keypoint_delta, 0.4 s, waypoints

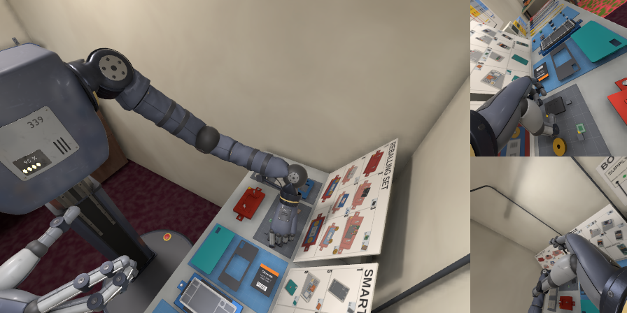R -199 269 131, 59 0 81, 80 9 -59, 96, tips 15 -12 123, 21 106 124, 4 106 125, -13 107 122, -28 104 102. L 100 714 339, 1 100 -2, 39 2 92, 28, tips 16 -17 107, 16 -76 107, 6 -44 75, -10 -40 66, -21 -40 60. Camera 739, -4 70 71, 100 5 0

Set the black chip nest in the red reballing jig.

R500500500 L502507497496499505496500505t500500500i500500500m500500500r500500501l500500500
